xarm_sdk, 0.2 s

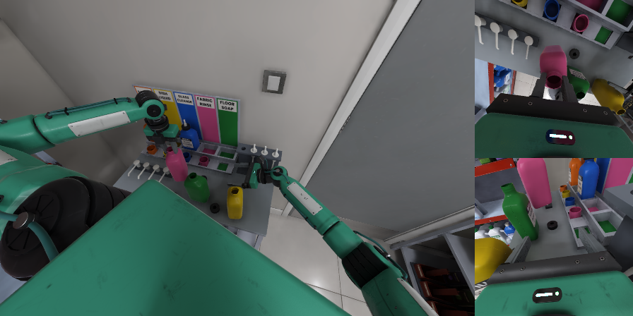R 475 298 106, -28 91 -30, 96 29 0, 100. L 356 526 244, 0 0 -100, 46 -89 0, 31. Base. Camera 118 46 739, 54 35 -76, 55 -84 0
right.set_servo_cartesian([475.1, 297.6, 106.1, 180.0, -72.4, 106.8])
right.set_gripper_position(772)
left.set_servo_cartesian([356.3, 526.3, 243.6, 179.9, -0.2, 27.5])
left.set_gripper_position(237)
base.move(0.0, 0.0, 0.0)

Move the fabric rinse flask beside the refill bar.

right.set_servo_cartesian([475.4, 297.8, 105.8, 180.0, -72.4, 106.7])
left.set_servo_cartesian([372.7, 525.5, 260.7, 179.9, 0.0, 37.0])
left.set_gripper_position(197)
